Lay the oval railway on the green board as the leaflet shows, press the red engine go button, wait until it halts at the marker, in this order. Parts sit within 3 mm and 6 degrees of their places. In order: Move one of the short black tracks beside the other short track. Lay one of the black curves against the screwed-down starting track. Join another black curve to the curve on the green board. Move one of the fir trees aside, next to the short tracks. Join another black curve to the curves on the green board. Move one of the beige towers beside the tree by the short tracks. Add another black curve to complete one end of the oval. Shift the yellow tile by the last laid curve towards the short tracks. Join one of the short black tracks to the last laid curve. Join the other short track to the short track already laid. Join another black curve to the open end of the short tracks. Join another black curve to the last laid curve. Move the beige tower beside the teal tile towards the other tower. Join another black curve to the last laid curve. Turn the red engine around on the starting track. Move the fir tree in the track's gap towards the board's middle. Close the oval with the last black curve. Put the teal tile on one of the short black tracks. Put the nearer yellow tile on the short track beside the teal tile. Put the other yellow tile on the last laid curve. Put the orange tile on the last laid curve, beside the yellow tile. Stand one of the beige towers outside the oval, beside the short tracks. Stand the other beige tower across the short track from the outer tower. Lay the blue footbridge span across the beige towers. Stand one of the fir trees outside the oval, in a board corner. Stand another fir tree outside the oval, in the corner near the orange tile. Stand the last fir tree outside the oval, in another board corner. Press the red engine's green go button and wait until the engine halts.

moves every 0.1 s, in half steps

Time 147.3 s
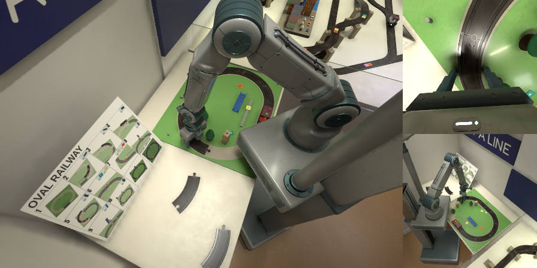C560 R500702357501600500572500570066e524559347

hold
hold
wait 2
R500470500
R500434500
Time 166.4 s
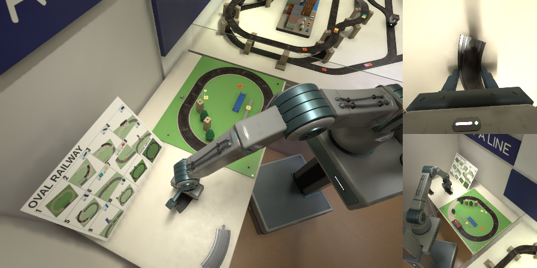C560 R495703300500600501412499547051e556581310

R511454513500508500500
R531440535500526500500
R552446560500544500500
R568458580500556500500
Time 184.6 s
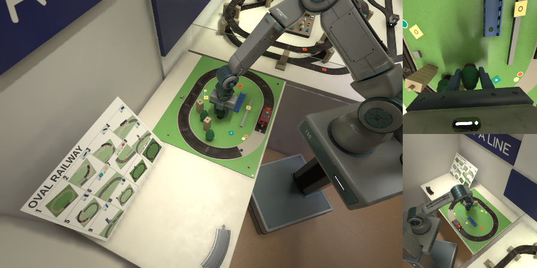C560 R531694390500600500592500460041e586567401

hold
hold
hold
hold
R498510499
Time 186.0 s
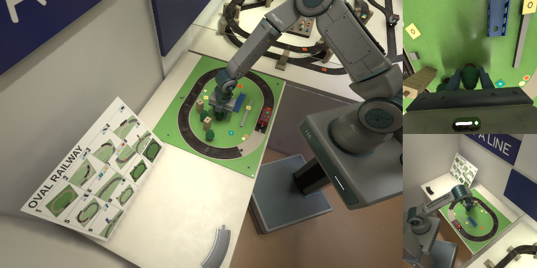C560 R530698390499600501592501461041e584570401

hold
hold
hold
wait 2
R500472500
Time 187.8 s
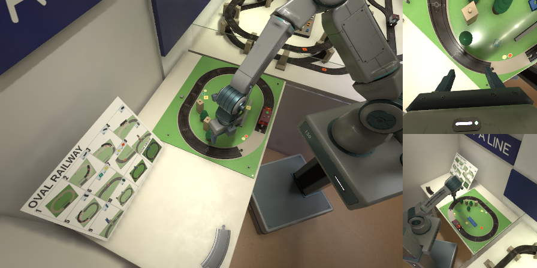C560 R528675344499600500582501557070e580559387

R494500381500426500500
R495500379500426500500
R494500381501426498500
R494498381500426500500
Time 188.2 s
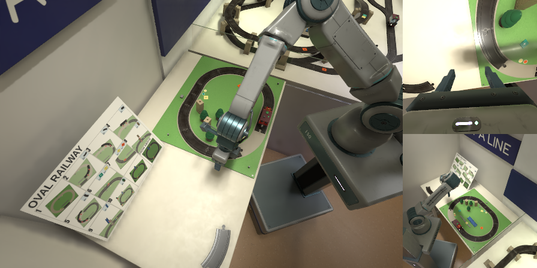C560 R527675320499600500543500590070e569564377

R494498381500426500500
R494500381500426500500
R494500381500426500500
R494502381500426500500
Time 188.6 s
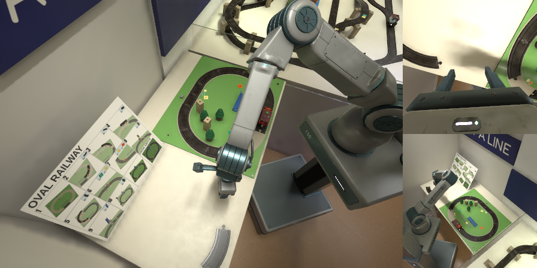C560 R526675296500600500492500600070e560571364

R495506382500426500500
R495516382500426500500
R494526381500426500500
R494540381500426500500
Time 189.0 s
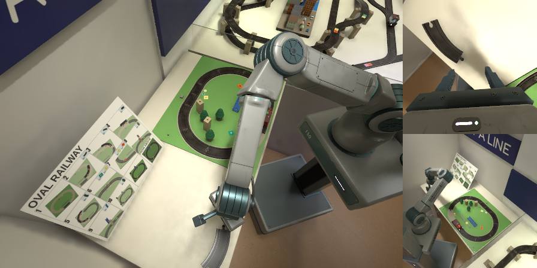C560 R525677272500600500443500582070e552582347

R495552386500428500500
R496566405500440500500
R496572427500454500500
R498570458500472500500
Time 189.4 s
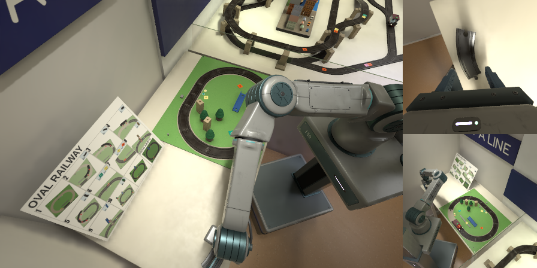C560 R524688254501600501416500554070e548596329

R499558481499486502500
R500534496
hold
hold
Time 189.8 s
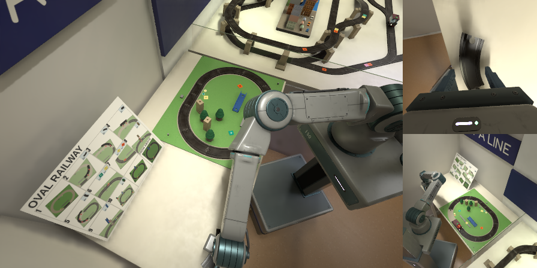C560 R524698249500600501411500546070e548602325

hold
R496510498
R495520497
R497528496
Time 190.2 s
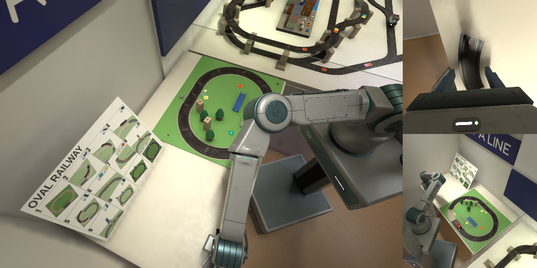C560 R523700249500600501411500546070e548603325

R499524497
R500518500
R500510500
R500504500
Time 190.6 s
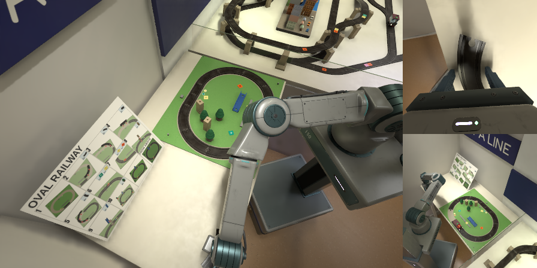C560 R523704249500600500411500546070e548605324

hold
hold
R499500502500500500472
hold
hold
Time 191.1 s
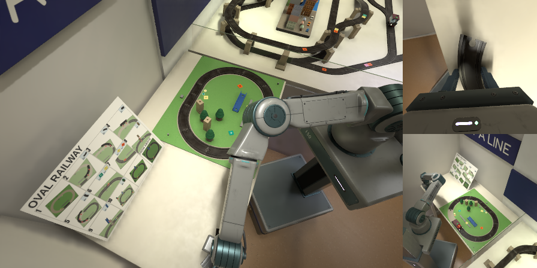C560 R523704249500600501411500546051e547606324

hold
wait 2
R505474512
R513452527500502500500
R527442564500506500500
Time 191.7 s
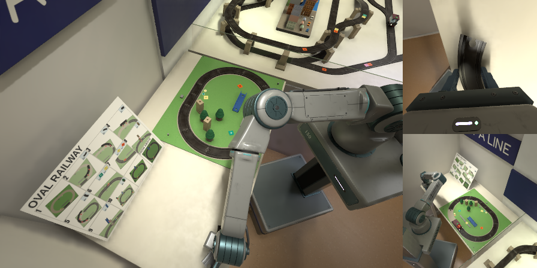C560 R524699251500600500411500546051e547601327

R540454599500510500500
R547466623501512498500e512440618
R553474630501512498500
R554484631501510498500
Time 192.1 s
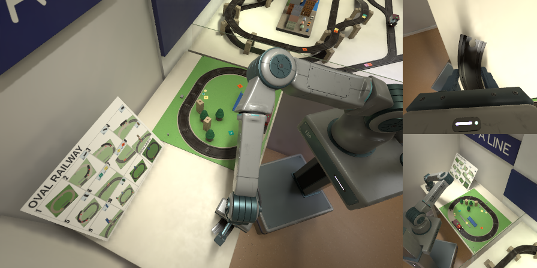C560 R534691277500600500416500553051e550589348

R554488631501510498500
R553494633501512498500
R553498633502512496500e547464607
R553500633502510496500e554470606
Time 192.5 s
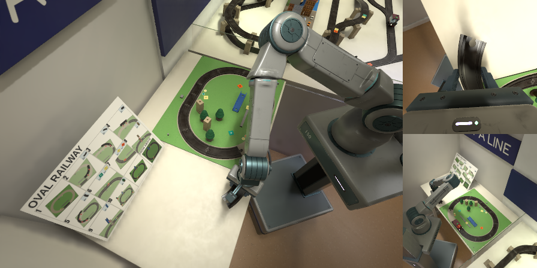C560 R545690303501600501420500560051e558579369

R554502631499510497500e562472604
R556506632501512498500e570470599
R556508632501512498500e575474593
R554512631501510498500e582478589
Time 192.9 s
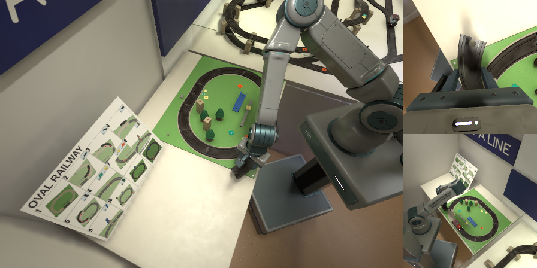C560 R556691330502600500425501566051e571574390

R551514629501510498500e584480581
R549520617501510498500e577488568
R542522600501510498500e565494556
R532528572e543508539
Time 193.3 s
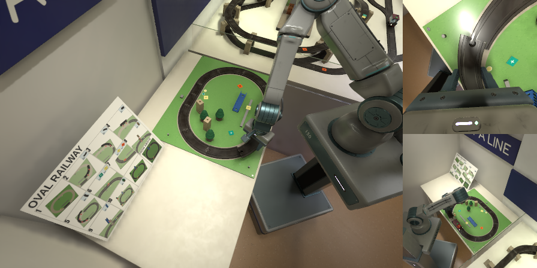C560 R565695352503600500429502571051e587571405

R518530546501504498500e522518527
R508522523
hold
hold
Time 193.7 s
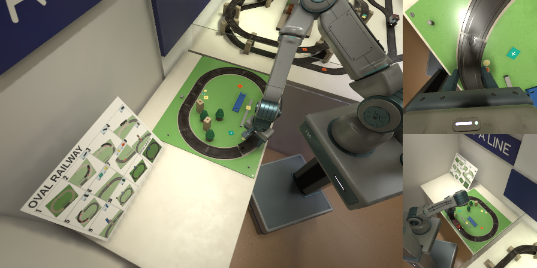C560 R567698356504600500430502571051e590573408

hold
R499504497
R498508495
R500508496
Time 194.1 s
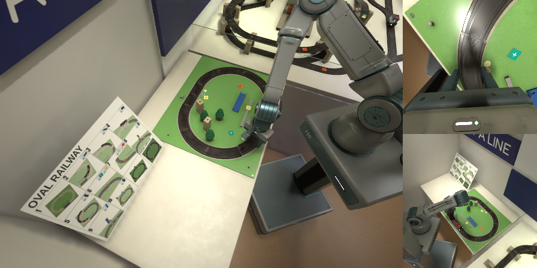C560 R567699356504600500430502571051e589574408

R499508497
R500508500
R500508500
R500506500
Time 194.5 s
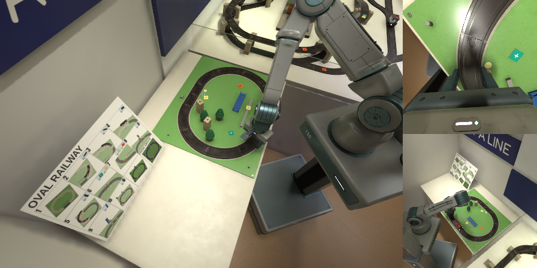C560 R567701356504600500430502571051e588576408

R498502499
hold
R498500499
R500504500500500504500
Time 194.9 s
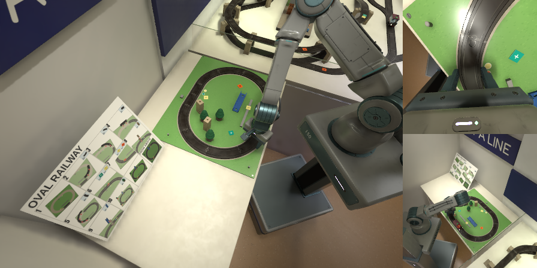C560 R566701355504600500430502571051e588576408

R500506500499500506500
hold
hold
R500502500
hold
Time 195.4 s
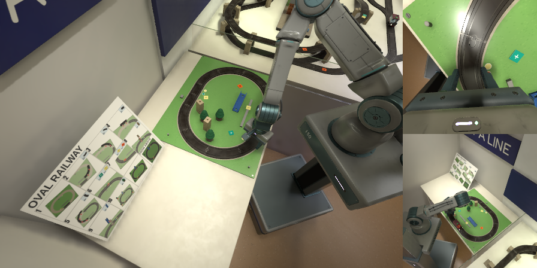C560 R566702355501600500430500571051e589577409

hold
R500502500500500500515
hold
hold
hold
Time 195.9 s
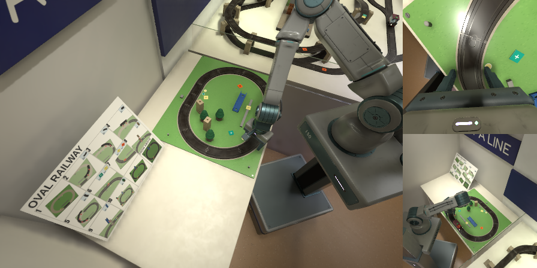C560 R566702355501600500430501571066e588577409

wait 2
Re491486486
Re474460456
R500500500e460442431
Re456438417
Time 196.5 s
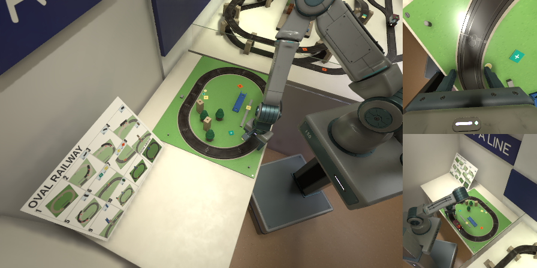C560 R566702356501600500430500571066e584571402

Re460446415
Re462454414
Re464460415
R498500499e467468418
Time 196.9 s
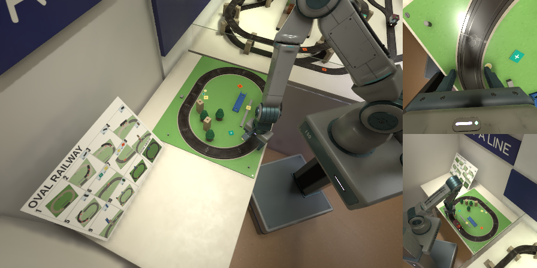C560 R567702356501600500430501571066e576561385

R498500499e473476424
Re476480430
Re479486437
Re483490448
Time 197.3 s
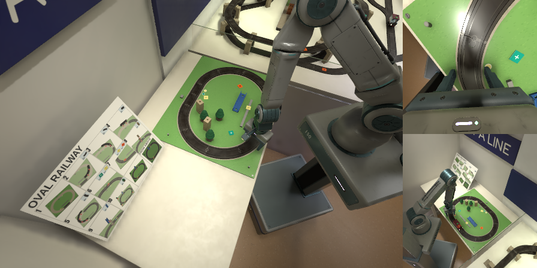C560 R566702356501600500430501571066e572557371

Re487492457
Re489494465
R497486501500498500500e499482459
R494462503500492500500e514460444
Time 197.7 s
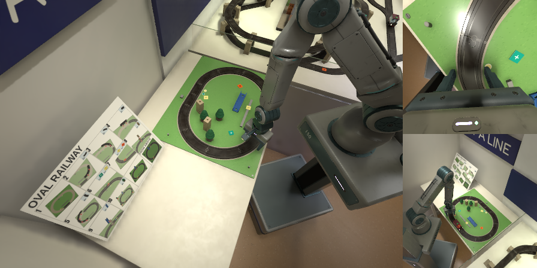C560 R566701356501600500430501571066e570555363

R481446510500476500500
R466446520500454500500
R451460528500438500500
R446474532500432500500
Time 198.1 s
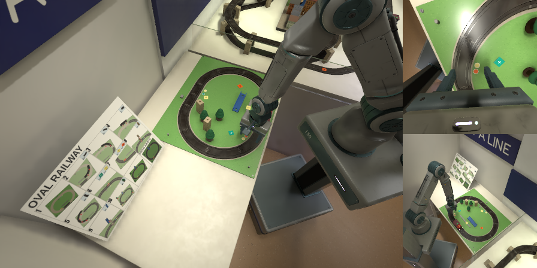C560 R560691359501600500413501549066e574546349

R445490534500430500500
R445500534500428500500
R449510532500432500500
R454516527502442501500
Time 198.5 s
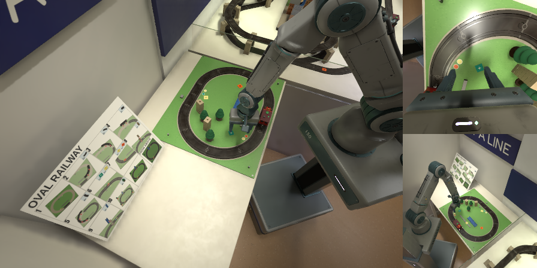C560 R549691366501600500400501502066e572548351

R465524520501454503500
R475532514499468502500
R486530509500482500500
R494516503500494500500
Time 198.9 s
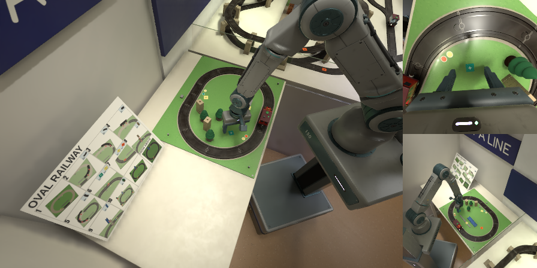C560 R544696369501600500403501477066e568554355

hold
hold
hold
R502510501500500500474
